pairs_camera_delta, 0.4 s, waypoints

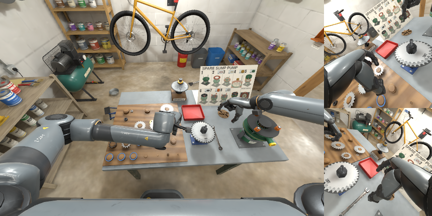R 351 32 623, -14 68 72, -44 -70 57, 50, tips 16 1 124, 28 91 125, 6 44 75, -13 40 66. L 79 101 622, 15 67 73, -26 74 -62, 26, tips 17 -17 111, 26 -75 110, 6 -44 74, -13 -40 67. Base. Head 0 50. Camera 708, 0 -64 -77

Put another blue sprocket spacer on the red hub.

R: position x=+5 y=-3 z=+3 rotation rx=+2.9 ry=-7.4 rz=-15.8 grip=-1 thumb thumb_x=+0 thumb_y=+1 thumb_z=+0 index index_x=+0 index_y=+0 index_z=+0 middle middle_x=+0 middle_y=+0 middle_z=+0 ring ring_x=+0 ring_y=+0 ring_z=+0 | L: position x=-50 y=+50 z=+44 rotation rx=+2.4 ry=+0.2 rz=+9.2 grip=+5 thumb thumb_x=+0 thumb_y=+3 thumb_z=-1 index index_x=+0 index_y=-4 index_z=-1 middle middle_x=+0 middle_y=+0 middle_z=+0 ring ring_x=+0 ring_y=+0 ring_z=+1 | base forward=+0 left=+0 turn_left=+0.0 | head pan=-0.1 tilt=+0.0
